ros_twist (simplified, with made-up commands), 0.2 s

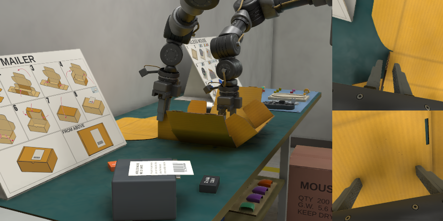R 456 -108 15, 1 0 -100, -3 -100 0, 110. L 631 56 80, 17 0 -99, -4 -100 0, 22. Base. Camera 86 1289 379, 39 -90 -20, -92 -39 -1

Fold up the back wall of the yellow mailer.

right_twist: {linear: {x: 0.000, y: 0.000, z: 0.000}, angular: {x: 0.00, y: 0.00, z: 0.00}}
right_gripper: {position: 0.110}
left_twist: {linear: {x: 0.009, y: -0.002, z: -0.024}, angular: {x: 0.00, y: 0.00, z: 0.00}}
left_gripper: {position: 0.022}
cmd_vel: {linear: {x: 0.000, y: 0.000}, angular: {z: 0.00}}
